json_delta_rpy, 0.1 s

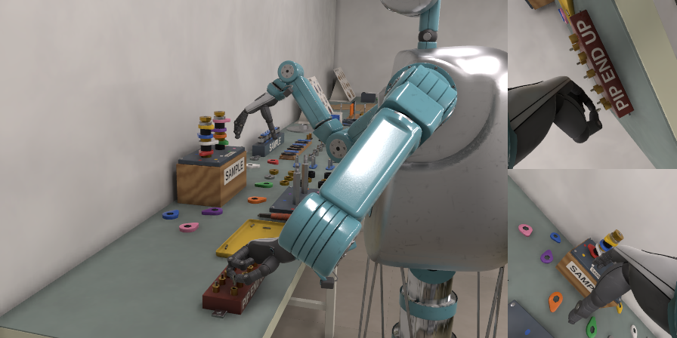R 541 -360 220, 0 0 -100, 99 17 0, 96, tips 15 -12 123, 21 106 124, 4 106 125. L 369 295 64, 52 78 -35, -83 55 0, 0, tips 18 -37 106, 19 -53 108, 6 -44 67. Base. Camera 30 1142 517, 32 -92 -25, -94 -33 0

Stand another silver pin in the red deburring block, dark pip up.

{"left": {"position": {"x": 0.0, "y": 0.0, "z": -2.5}}}
